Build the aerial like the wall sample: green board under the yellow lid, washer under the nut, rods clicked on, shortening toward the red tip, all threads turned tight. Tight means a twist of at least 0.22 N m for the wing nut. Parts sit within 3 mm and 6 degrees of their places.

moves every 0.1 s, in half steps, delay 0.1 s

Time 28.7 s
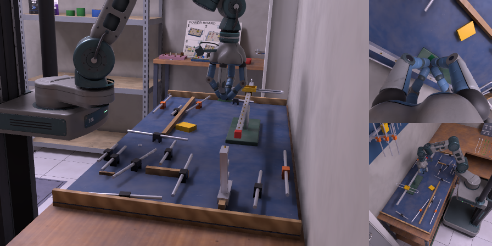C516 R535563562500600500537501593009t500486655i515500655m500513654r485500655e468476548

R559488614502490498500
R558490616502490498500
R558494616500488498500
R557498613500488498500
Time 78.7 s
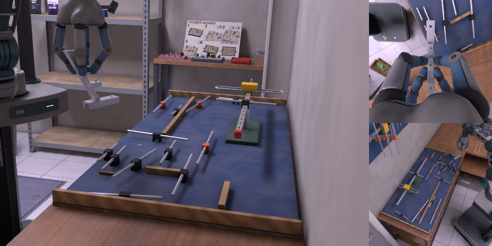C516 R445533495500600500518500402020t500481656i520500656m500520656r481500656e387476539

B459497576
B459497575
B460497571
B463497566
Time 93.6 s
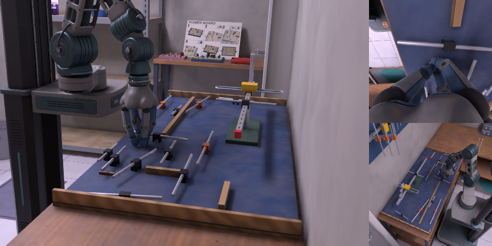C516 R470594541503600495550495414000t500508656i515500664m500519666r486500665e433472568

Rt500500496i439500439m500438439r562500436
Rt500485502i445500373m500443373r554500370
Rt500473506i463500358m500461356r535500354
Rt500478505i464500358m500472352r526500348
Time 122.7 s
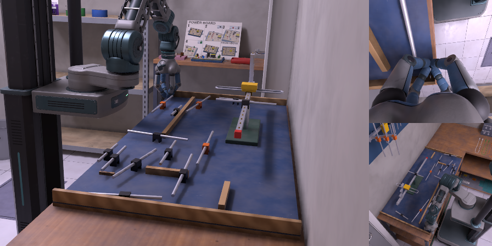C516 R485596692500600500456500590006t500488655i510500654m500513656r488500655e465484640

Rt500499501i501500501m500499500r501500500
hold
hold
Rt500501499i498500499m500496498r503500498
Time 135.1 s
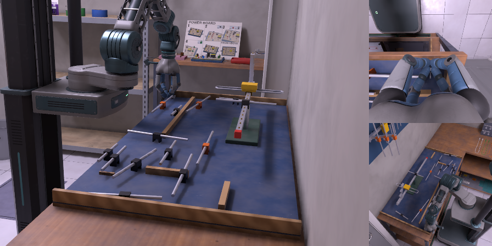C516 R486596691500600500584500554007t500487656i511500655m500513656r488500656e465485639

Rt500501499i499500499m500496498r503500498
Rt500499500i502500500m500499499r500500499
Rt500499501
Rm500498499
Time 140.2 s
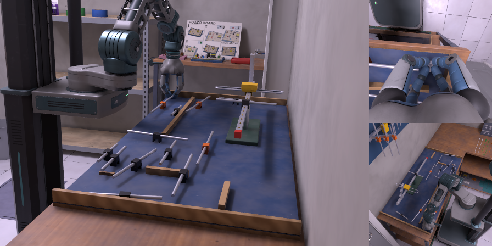C516 R490595690500600500579500562010t500485658i516500657m500514658r484500657e467486638

Rt500501500i497500500m500499499r500500499
Rt500503497i496500497m500493496r505500497
Rt500506496i491500495m500489494r510500495
Rt500509495i489500493m500486492r513500493
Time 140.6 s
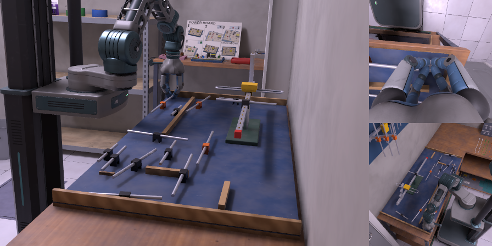C516 R490595690500600500579500562006t500487657i513500657m500512658r485500657e467486638

Rt500508496r511500494
hold
Ri490500495m500487493r510500495
hold
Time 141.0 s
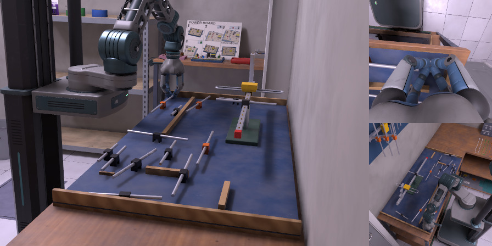C516 R490595690500600500579500562005t500488657i512500656m500511657r487500657e467486638

hold
R502490500
R508478500
R529464498500502500500
R555454493500504500500
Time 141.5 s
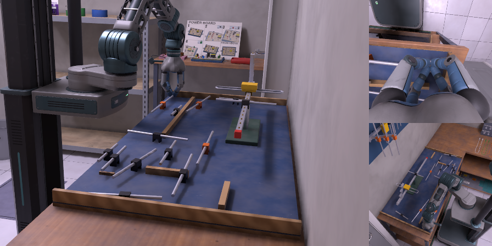C516 R493591690500600500579500561005t500488657i512500657m500511657r487500657e467485636

R583446484500504500500
R603442476500504500500
R611442465500504500500
R611446457500504500500
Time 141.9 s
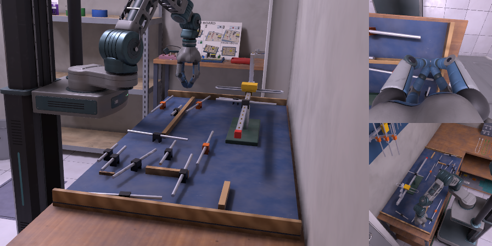C516 R513579685500600501581500559005t500488657i512500657m500511657r487500657e474483632

R610450449500504500500
R611454443498504498500e542516482
R612460439498504498500
R611464437
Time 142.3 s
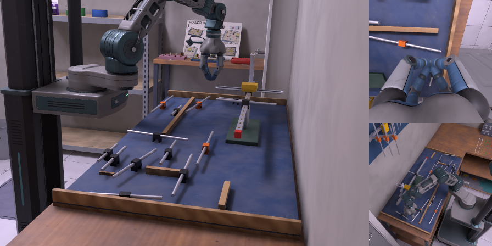C516 R537569673500600500582500557005t500488657i512500657m500511657r487500657e484486627

R612468439500502500500
R612472441500502500500
R603478443498504498500
R587482450
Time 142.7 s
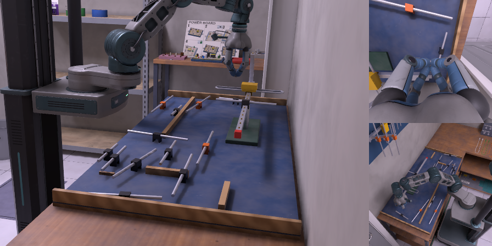C516 R560563659499600500583500555005t500488657i512500657m500511657r487500657e497492626

R562490467500502498500
R538500481
R518502491
hold
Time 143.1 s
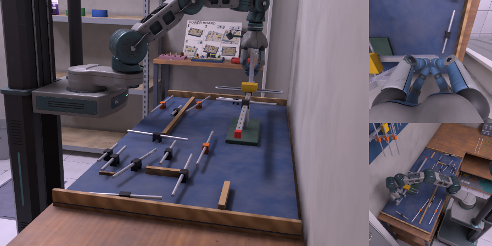C516 R570562654500600501584500554005t500488657i512500657m500511657r487500657e503496626

hold
hold
hold
R500502502498500500500
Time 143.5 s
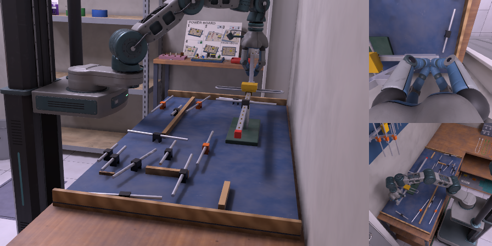C516 R570562654500600501584500555005t500488657i512500657m500511657r487500657e503496626

R502506502
R502510502
R500510500
R498510500
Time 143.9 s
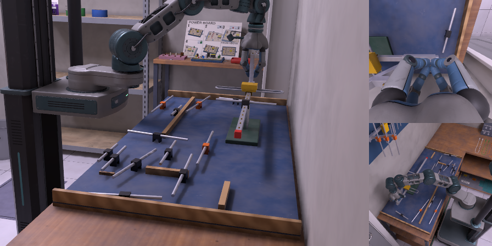C516 R570563655500600500584500555005t500488657i512500657m500511657r487500657e503497627

R500512500
R500512500
R500512500
hold
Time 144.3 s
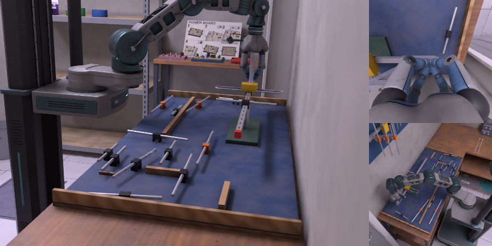C516 R570566655500600500584500554005t500488657i512500657m500511657r487500657e503497627

R498504500
hold
R500500500
hold
hold
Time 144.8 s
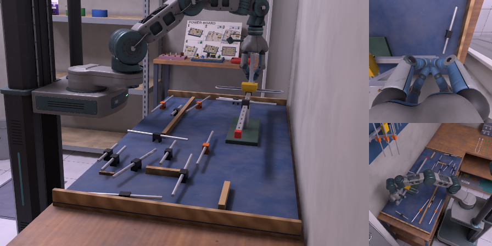C516 R570566655500600500584500554005t500488657i512500657m500511657r487500657e503497627

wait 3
R498498500498500500500t500504498i494500497m500492496r506500497
R500498502494500499500t500501500i499500500m500499500r501500500
R499498504487500493500t500498500i502500500m500502500r498500500
R499500506478500487500t500498500
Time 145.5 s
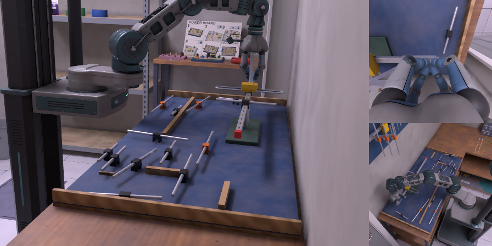C516 R570565655501600498584500554006t500487657i513500657m500512658r486500657e503497629

R496500507467500481500r499500499
R495502507459500480500
R493500507459500480500
R495500505465500483500
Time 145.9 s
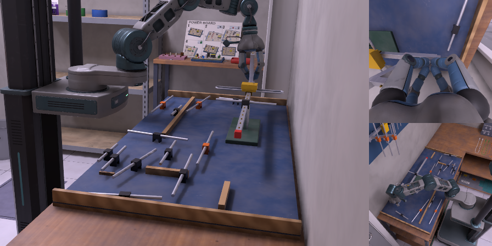C516 R570565655512597479584501554010t500485657i515500657m500513658r483500657e499493644

R496500501476500489500t500501499
Rr502500499
hold
hold
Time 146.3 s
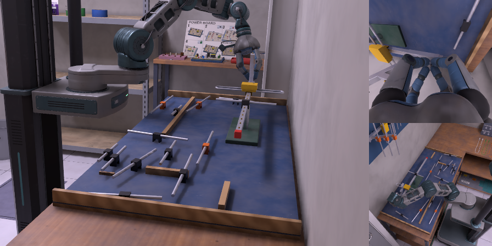C516 R570565655520591463584504554010t500485657i515500657m500514658r483500657e498494655

R500500500507536485500
R500500500516572471500
R500500500520592463500
R500500500520600459500i500500499r501500500e508526502
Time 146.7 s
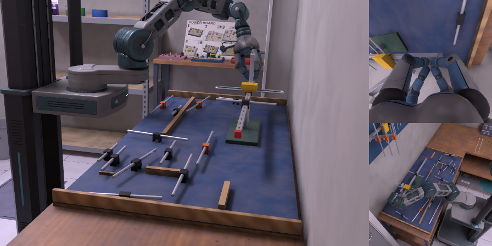C516 R569565655520591463595492531010t500485657i515500657m500514658r484500656e498495655

R500500500523602458500m500499499
R500500498523602458500e506518499
R500500498523602458500i499500501e504504501
R500500500523602458500i499500501m500498499e502500500
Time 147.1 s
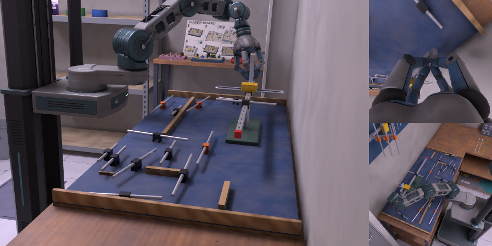C516 R570565655520591463577462448011t500485657i515500656m500515658r485500656e499499655

R500500498523602458500e500498498
R500500500523604458500e502500502
R500500500523604458500m500497499e502500500
R500500500523602458500e500500498
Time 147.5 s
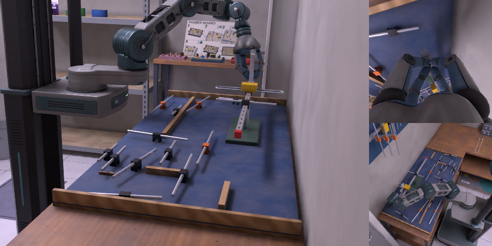C516 R570565655519591463506461408012t500485657i515500657m500515658r485500656e500499655

R500500500523602458500i499500499e498496498
R500500500523602458500e502498500
R500500502521602457500t500502500m500497499e498500502
R500500500521602457500i499500499m500496498e500504502
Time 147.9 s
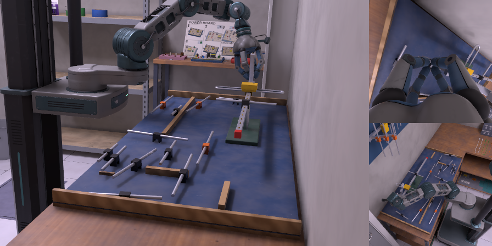C516 R570565655519591463432485428011t500485657i515500657m500515658r485500656e499499655

R500500500520596461500t500502499e502506502
R500500500519584465500t500499499i502500500m500499499r498500501
R499490504513552478500m500500499
R496480509504518493500t500498500r498500501
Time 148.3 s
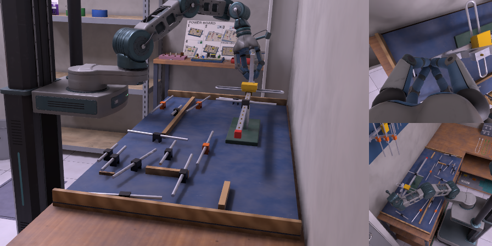C516 R569565655520591463402515485011t500485656i515500656m500514657r484500657e500501656

R493472515498496502500m500500499r499500500e489472522
R491472515496484507500e485466522
R495482505491460516500i501500501m500503500e487472514
R500494502484434527500t500499501i502500501r499500500
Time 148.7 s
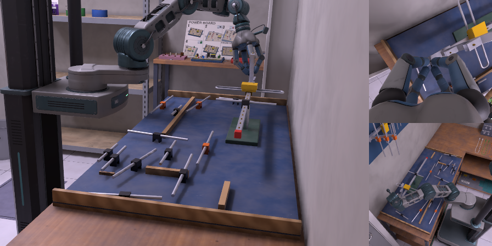C516 R568560658519591463403513480012t500483657i516500657m500515656r483500657e498495660

R500500500481416535500t500498501m500503501
R500498500480406539500
R500498498480402541500i501500500r499500500
R500500500480400541500
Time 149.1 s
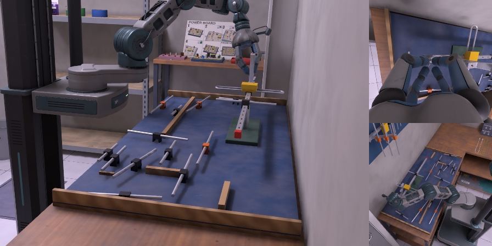C516 R568559658519591462427487432017t500482657i518500657m500518657r482500657e496493661

R500500502480400541500
R500498500480400541500
R500500500478400540500
R500500500478400540500
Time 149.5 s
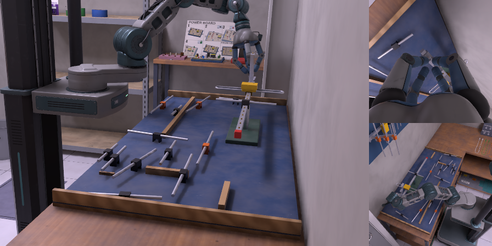C516 R568559658519591463508461408018t500482658i518500657m500518657r482500657e495491662

R500500500480402541500t500502499i498500499m500498499r502500499
R500500498480402541500t500502500i498500500m500498500r502500500
R500500500478400540500t500501499i498500499m500498499r501500499
R498500500478402540500t500501500r501500500
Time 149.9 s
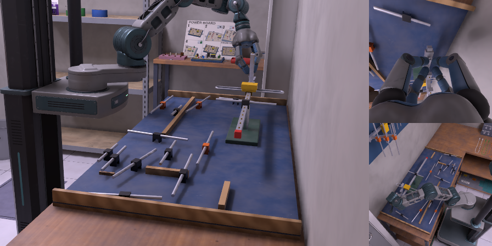C516 R568559658520591463576462448015t500483657i517500657m500517657r483500657e495490663

R498500500480410537500m500499500
R500502498484424531500i499500500m500499500
R503512495490452520500
R506524491496480509500
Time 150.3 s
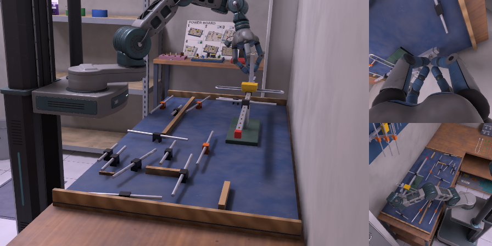C516 R568559658520591463598480502013t500484657i516500656m500516657r484500657e494490662

R507528487i502500501m500501501r499500501
R505524487t500501500i499500500m500499500r501500500
R503516495i499500500
Rt500500501i500500501m500501500r501500500
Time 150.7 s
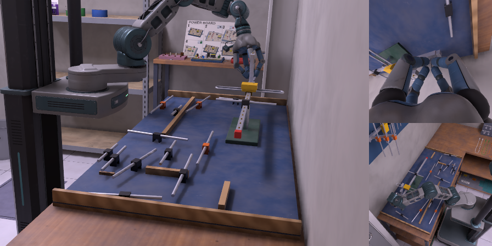C516 R569565655519591463598484511013t500484657i516500657m500516657r484500657e495490660

Ri501500501
Rm500501501
Rt500500499
hold
R500500500504518493500
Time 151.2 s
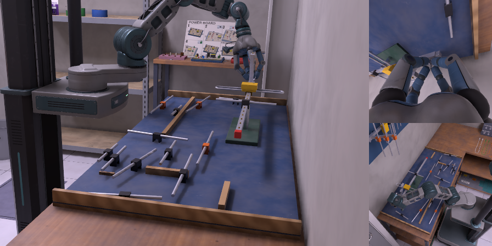C516 R569565655519591463598484511014t500483658i516500658m500517658r484500657e495490660

R500500500511552478500
R500500500517580467500t500501500m500499499
R500500500520594461500
R500500500522598460500
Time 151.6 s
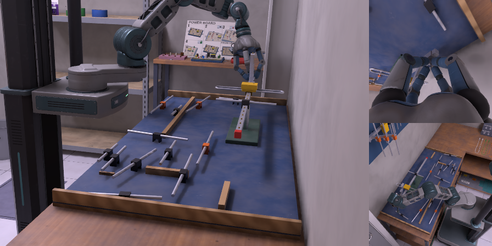C516 R570566655519591462585465460015t500483658i516500658m500517658r484500657e495490660

R500500500523600458500
R500498498523600458500
R500498500522600460500m500498499
R500500500522600460500t500502499
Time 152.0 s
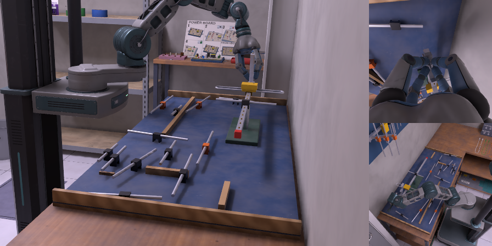C516 R570565655520591463523459412015t500483658i516500658m500517658r484500657e495490660

R500500500520600459500
R500500500520600459500
R500500500520600459500e499500496
R500500500523600458500m500498500
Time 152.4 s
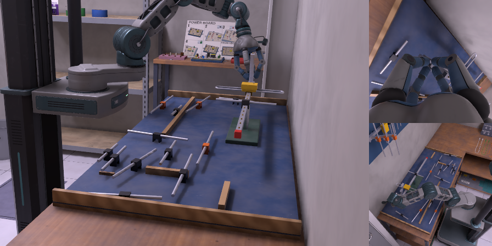C516 R570565655519591462446478419014t500484657i516500658m500517657r484500657e495490661

R500502500523600458500
R500500500520596459500
R500500500520592463500
R498494502516568473500t500498500i502500500m500500499r497500500
